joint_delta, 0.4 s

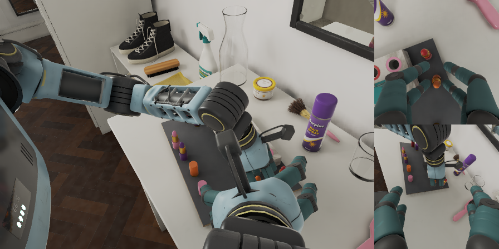R joints 28 36 -8 136 73 -94 62, 424 -111 252, 39 64 -66, 92 -23 32, 112, tips 19 -66 131, 19 66 131, -19 66 131, -19 -66 131. L joints 47 15 -54 97 33 -93 127, 527 9 72, 38 -14 -91, -35 -94 0, 23, tips 19 19 131, 19 -19 131, -19 -19 131, -19 19 131. Torso joints 622. Camera 305 -282 572, 16 71 -69, 95 -31 -10

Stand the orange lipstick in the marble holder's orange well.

L491501496495493512498487t500493500i500506500m500506500r500494500
